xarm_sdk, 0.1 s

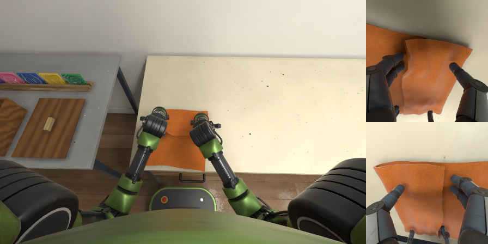R 446 -79 829, 19 -1 -98, -98 7 -20, 92, tips 0 -55 145, 12 54 146, -12 54 146. L 475 104 830, 19 0 -98, 98 0 19, 92, tips 0 55 146, 12 -54 147, -12 -54 147. Base. Head 0 63. Camera 94 0 1603, 45 0 -89, 0 -100 0
right.set_servo_cartesian([445.6, -79.0, 829.4, -168.7, 0.0, -94.0])
right.set_gripper_position(623)
right.move_thumb(0.0, -55.2, 145.2)
right.move_index(11.5, 54.3, 146.4)
right.move_middle(-11.5, 54.4, 146.4)
left.set_servo_cartesian([474.6, 103.5, 829.6, 169.0, -0.1, 89.8])
left.set_gripper_position(620)
left.move_thumb(0.0, 55.0, 145.6)
left.move_index(11.5, -54.2, 146.5)
left.move_middle(-11.5, -53.9, 146.7)
base.move(0.0, 0.0, 0.0)
head.move(0.1, 63.0)

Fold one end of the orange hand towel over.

right.set_servo_cartesian([442.5, -79.0, 828.0, -167.4, -0.1, -93.9])
right.set_gripper_position(621)
right.move_thumb(0.0, -55.3, 145.1)
right.move_index(11.5, 54.0, 146.2)
right.move_middle(-11.5, 54.1, 146.5)
left.set_servo_cartesian([470.6, 103.5, 828.2, 167.0, -0.1, 89.8])
left.set_gripper_position(619)
left.move_thumb(0.0, 54.7, 145.6)
left.move_index(11.5, -53.8, 146.8)
left.move_middle(-11.5, -54.1, 146.7)
base.move(0.0, 0.2, 0.0)
